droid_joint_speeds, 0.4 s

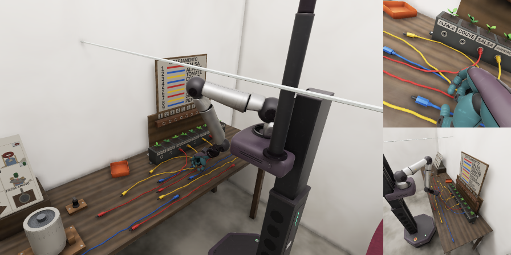R joints -28 80 -13 123 -6 -64 43, 395 107 40, 3 29 -96, 100 -5 1, 10, tips 17 29 106, 17 65 107, 6 43 74, -10 40 66, -22 39 60. Torso joints 829. Base. Camera -372 907 834, 65 -63 -43, -69 -72 3

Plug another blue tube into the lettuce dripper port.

[-0.01, -0.01, 0.01, -0.01, 0.00, 0.02, -0.02, 0.89, 0.000, 0.000, 0.000, 0.000, 0.000, 0.000, 0.000, 0.000, 0.000, 0.000, 0.000, 0.000, 0.000, 0.000, 0.000, 0.000, 0.000, 0.000, 0.000]
